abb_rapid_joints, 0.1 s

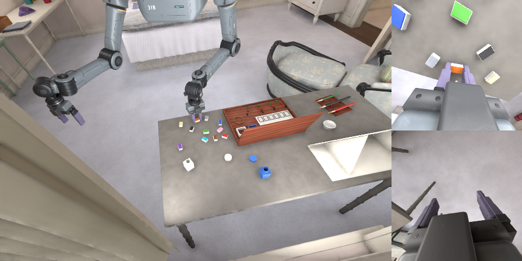R joints 22 13 7 77 41 -105 -51, 519 -439 167, 0 0 -100, 0 -100 0, 94. L joints -20 8 -26 106 15 -84 47, 272 140 21, 0 0 -100, 58 -81 0, 29. Torso joints 548. Base. Camera 992 375 789, -62 -22 -75, -23 97 -9
T_ROB_R: MoveAbsJ [22.2,13.3,6.8,77.3,40.9,-104.7,-51.4], vmax, fine, tool0;
T_ROB_R: g_MoveTo 94.0;
T_ROB_L: MoveAbsJ [-20.4,8.5,-25.7,106.0,15.3,-83.8,47.2], vmax, fine, tool0;
T_ROB_L: g_MoveTo 29.5;
Set_torso [547.6];
Set_base [0.0,0.0,0.0];

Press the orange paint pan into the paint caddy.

T_ROB_L: MoveAbsJ [-20.4,8.4,-25.6,105.8,15.3,-83.7,47.1], vmax, fine, tool0;
T_ROB_L: g_MoveTo 21.0;
Set_base [0.1,0.1,0.0];
